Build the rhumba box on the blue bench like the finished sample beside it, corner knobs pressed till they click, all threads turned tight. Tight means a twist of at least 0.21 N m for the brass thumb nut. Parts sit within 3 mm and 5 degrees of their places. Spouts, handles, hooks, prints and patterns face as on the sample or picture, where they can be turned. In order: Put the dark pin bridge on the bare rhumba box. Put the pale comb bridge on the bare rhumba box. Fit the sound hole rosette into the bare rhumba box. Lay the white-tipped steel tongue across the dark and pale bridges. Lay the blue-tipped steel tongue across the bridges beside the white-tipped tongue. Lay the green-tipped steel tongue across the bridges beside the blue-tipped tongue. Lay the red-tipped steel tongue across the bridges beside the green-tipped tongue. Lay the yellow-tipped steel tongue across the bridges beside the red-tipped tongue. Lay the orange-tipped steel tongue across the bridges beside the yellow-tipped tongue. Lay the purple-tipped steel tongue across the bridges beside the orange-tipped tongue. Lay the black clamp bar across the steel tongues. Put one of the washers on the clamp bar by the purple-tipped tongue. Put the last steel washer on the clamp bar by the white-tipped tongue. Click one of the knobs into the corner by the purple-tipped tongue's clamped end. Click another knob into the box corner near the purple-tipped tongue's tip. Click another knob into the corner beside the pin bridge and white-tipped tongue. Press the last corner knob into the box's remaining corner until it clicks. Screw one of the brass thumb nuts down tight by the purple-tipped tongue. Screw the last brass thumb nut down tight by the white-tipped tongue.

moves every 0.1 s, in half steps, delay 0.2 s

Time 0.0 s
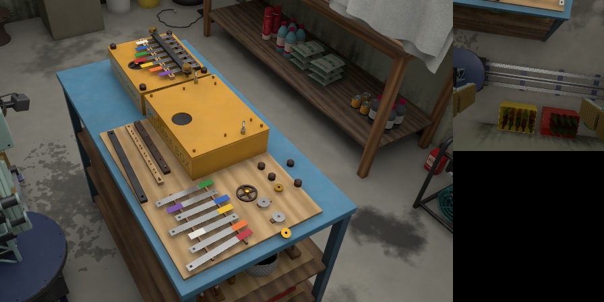C543 R394669397500600500551500414176e326526473

hold
B500496500
B500485500
B500470500
B500456500
B500447500
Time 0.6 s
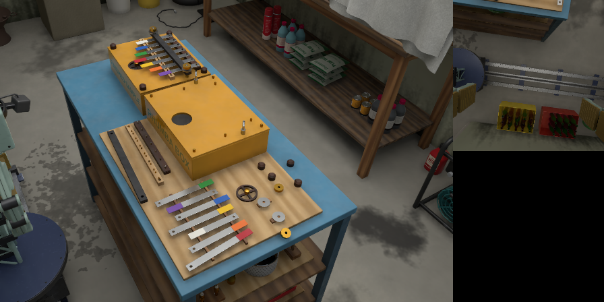C543 R396669394500600499551499414176e327526472

B500443501
B500443501
B500449500
B500460500
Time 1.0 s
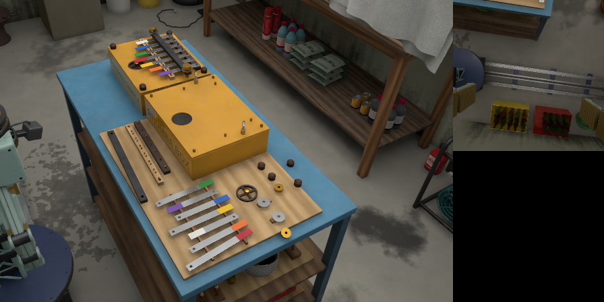C543 R407669375500600500551500414176e337526455

B500474500
B500489500
hold
hold
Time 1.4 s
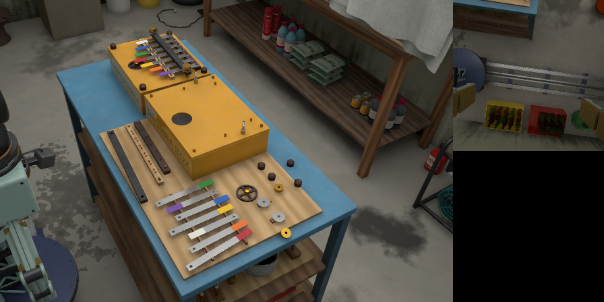C543 R415669362500600500551501414176e347526439

hold
hold
hold
R503500511503500495500
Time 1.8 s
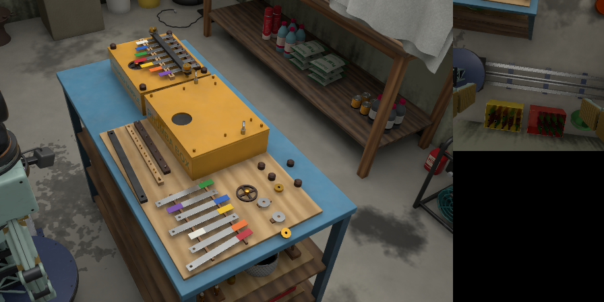C543 R415669362500600500551500414176e346526439

R509500522507500488500
R515496537513500480500
R522496552517500472500
R528496571522500462500
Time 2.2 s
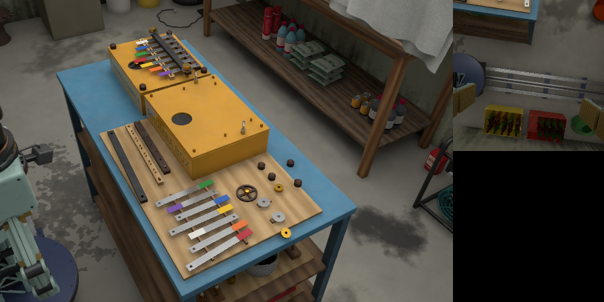C543 R416669365505600503551500414176e345526440

R531496583527500457500
R534492586529500452500
R537494587531500451500
R536492585531500451500
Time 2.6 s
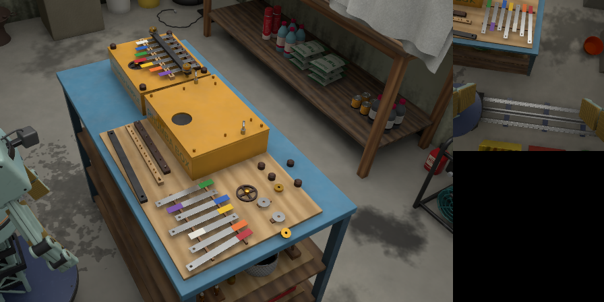C543 R422669380529594517551500414176e338523443

R535492581531500451500
R533492574528500454500
R526494567525500459500
R523496556522498468500
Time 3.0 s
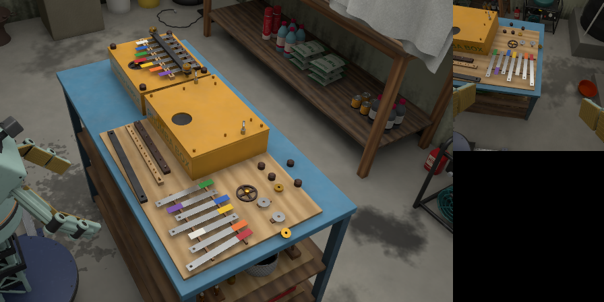C543 R428668395554578531551499414176e334522442

R517496543517498474500
R514496531513498481500
R509498522511498486500
R505500511
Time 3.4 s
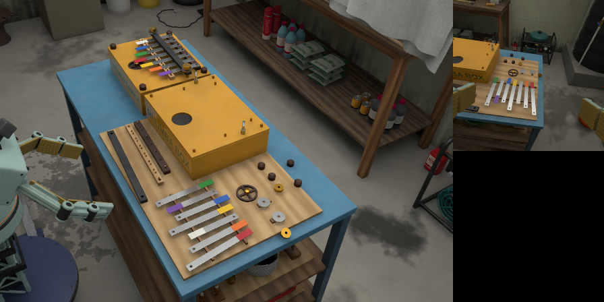C543 R433667408571558541550499414176e335524436

hold
R499498502501500498500
hold
hold
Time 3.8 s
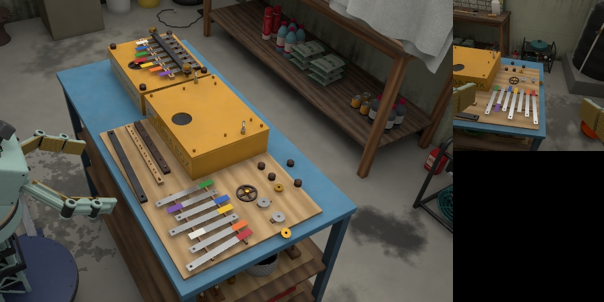C543 R434667410573553543551500414176e336526433

R503492510503500497500
R506482521507500489500
R509470537511500482500
R511462545514500477500
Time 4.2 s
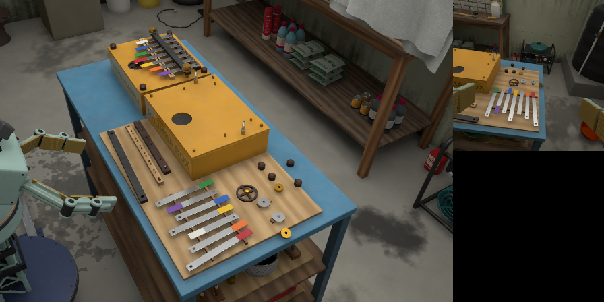C543 R434666411574551543551500414176e336526433

R512460547513498475500
R512464540514498477500
R509474529511498482500
R506484519509498487500
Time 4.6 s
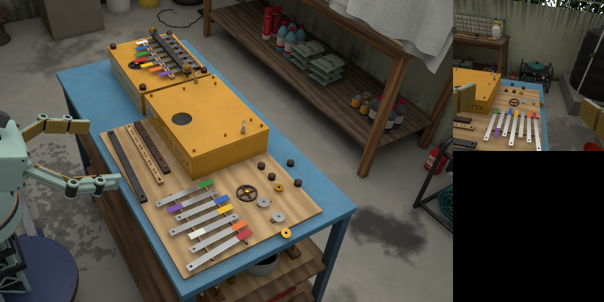C543 R436658420581536547550499414176e337526432

R502492512
hold
hold
hold
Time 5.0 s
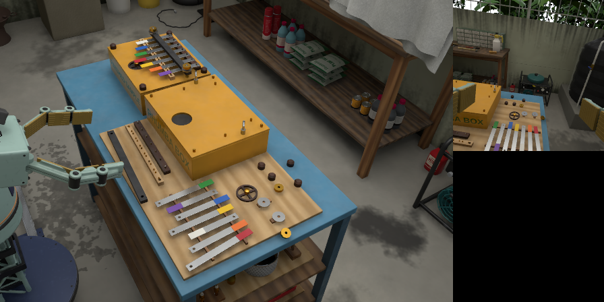C543 R437655424583528549551500414176e338527431

hold
R500506500e501508498
R500520500e501520498
R502534499e500534500
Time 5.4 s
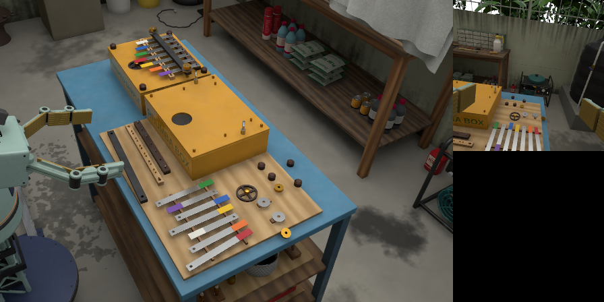C543 R437655424583528549551500414176e338527430

R500544500e501544498
R500554500e505550490
R500550500e504548493
R500546500e501544498
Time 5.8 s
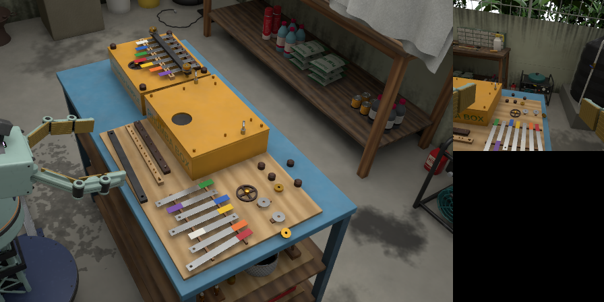C543 R437663424583528549551500414176e339533429

R500540500e499542502
R499542498500502500500e499542502
R500544500e499542502
R498542501e499542502
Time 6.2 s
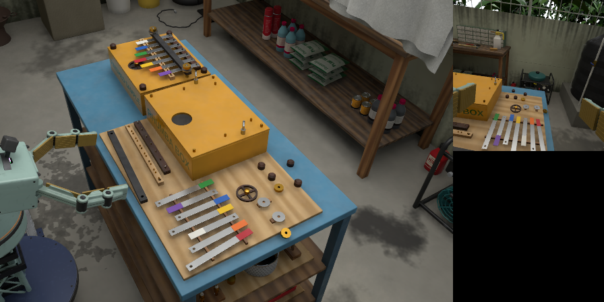C543 R438672424583528549551500414176e339543428

R500544500e500544500
R500542500e501542502
R500542500e499542502
R500542500e499542502
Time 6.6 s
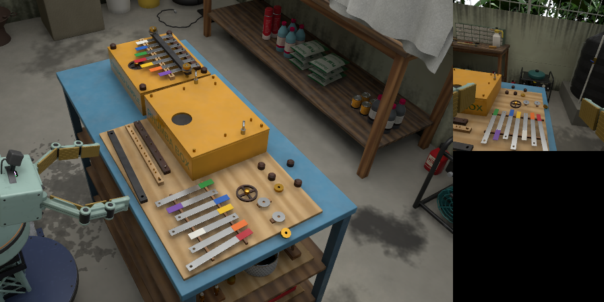C543 R437681424583527549550500414176e339552428

R500540500e499542502
R500534500e496538507
R500520500e493526512
R500508500
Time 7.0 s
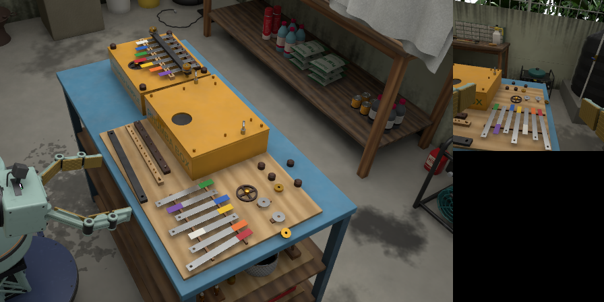C543 R438690424583527549551500414176e339560428

hold
hold
hold
hold
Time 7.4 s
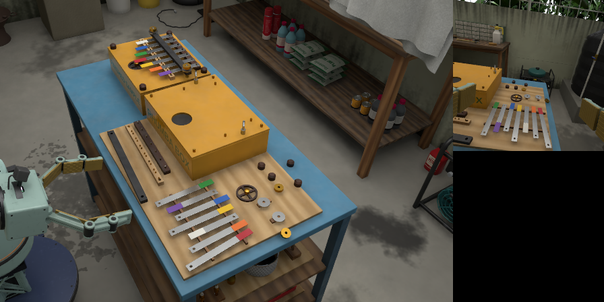C543 R437691424583527548550500414176e338564430

R500502515499500504500
R501506531496500507500
R500508554490500516500
R500512571487500520500
R500512590485500525500
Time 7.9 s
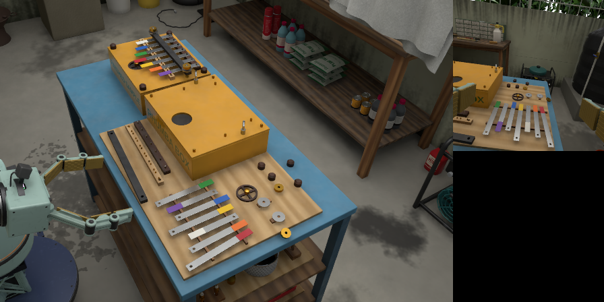C543 R438692427582530548551500414176e338562433

R500518596483500528460
R497516595483500528460
R498514584485502527460
R499512580487500525460
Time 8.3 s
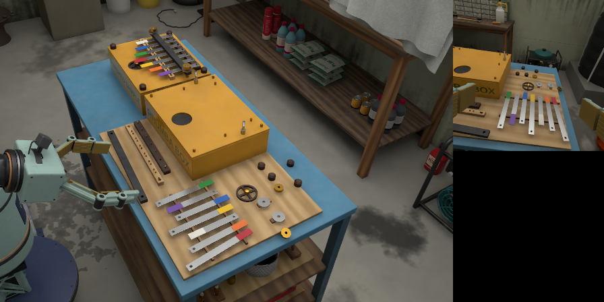C543 R438695443576547545551500414176e333555453

R498512578486500523460
R499514573488500522460
R498512571487500520460
R500512569489498520460
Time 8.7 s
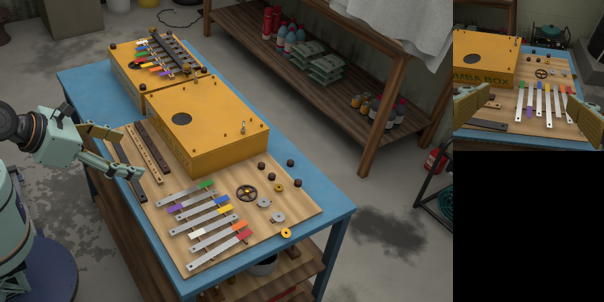C543 R438698460567563538549500413132e324550472

R498512570489498520460
R499514567489500520460
R499512567491500519460
R499512567491500519460
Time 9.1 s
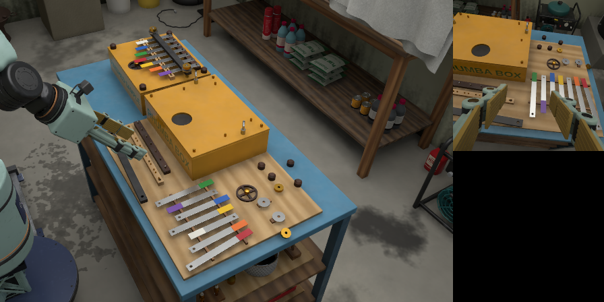C543 R437700475557576532549500413074e318549482

R501514565491498519500
R501514565493498519500
R498514563493500519500
R499514565493500517500
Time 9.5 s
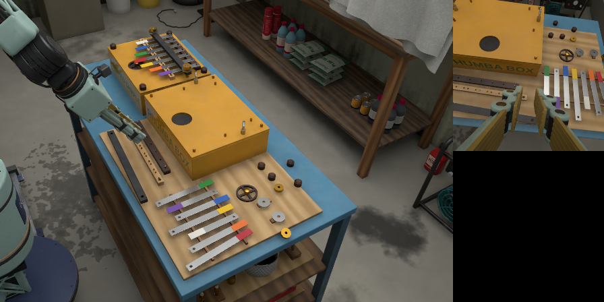C543 R438703489546585525549499413019e316549486

R499514567493500519500
R499516567491500519500
R500516569492500521500
R499518573492500521500
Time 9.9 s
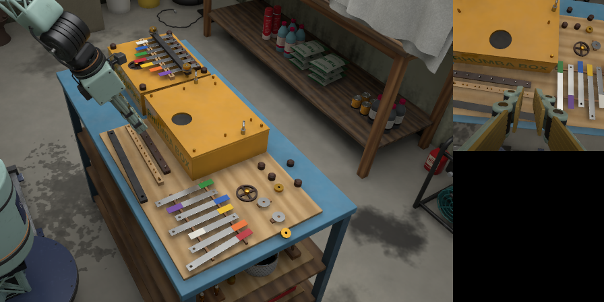C543 R438706502535592518548499412019e320549489

R499522580490500524500
R497528589489500526500
R499530588489500526500
R499530580492500523500
